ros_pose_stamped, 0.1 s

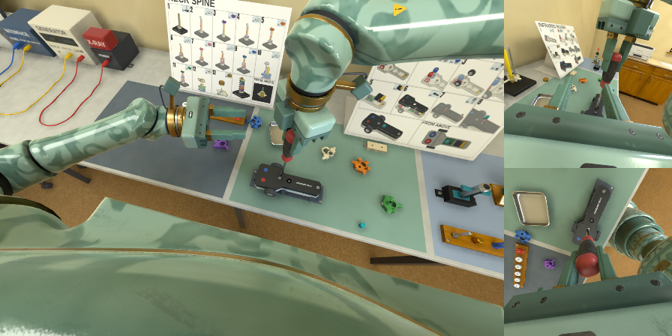R 367 -7 1020, -2 0 -100, -82 -58 1, 28. L 394 114 1013, 27 -96 -7, -96 -27 -2, 50. Base. Camera 123 16 1362, 43 11 -89, 25 -97 0
right_pose: {position: {x: 0.3673, y: -0.0065, z: 1.0204}, orientation: {x: 0.888, y: -0.459, z: -0.008, w: 0.003}}
right_gripper: {position: 0.0285}
left_pose: {position: {x: 0.3944, y: 0.1140, z: 1.0130}, orientation: {x: 0.579, y: -0.449, z: 0.545, w: 0.407}}
left_gripper: {position: 0.0501}
base: {forward: 0.0000, left: 0.0000, turn_left: 0.000}

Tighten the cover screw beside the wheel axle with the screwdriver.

right_pose: {position: {x: 0.3686, y: -0.0050, z: 1.0210}, orientation: {x: 0.977, y: -0.214, z: -0.011, w: 0.009}}
right_gripper: {position: 0.0001}
left_pose: {position: {x: 0.3944, y: 0.1139, z: 1.0131}, orientation: {x: 0.579, y: -0.450, z: 0.545, w: 0.406}}
